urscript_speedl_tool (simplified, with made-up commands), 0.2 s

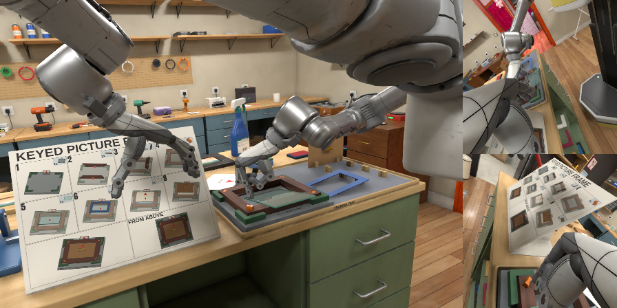R 31 318 753, -5 100 1, -99 -5 16, 0, tips 23 48 87, 19 51 134, 6 47 81, -11 43 71. L -149 198 541, 0 100 0, -79 0 -61, 104, tips 7 24 126, 25 -126 126, 7 -127 126, -12 -127 123. Base. Camera 1266, -2 26 96, 100 7 0

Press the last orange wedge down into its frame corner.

right: speedl(in_tool([0.000, 0.005, 0.017, 0.00, 0.00, 0.00]), a=5)
right: rq_move(255)
right: set_thumb([0.000, 0.000, 0.000])
right: set_index([0.000, 0.000, 0.000])
right: set_middle([0.000, 0.000, 0.000])
right: set_ring([0.000, 0.000, 0.000])
left: speedl(in_tool([0.001, 0.002, 0.000, 0.00, 0.00, 0.00]), a=5)
left: rq_move(1)
left: set_thumb([0.000, 0.000, 0.000])
left: set_index([0.000, 0.000, 0.000])
left: set_middle([0.000, 0.000, 0.000])
left: set_ring([0.000, 0.000, 0.000])
set_base([0.000, 0.000, 0.00])
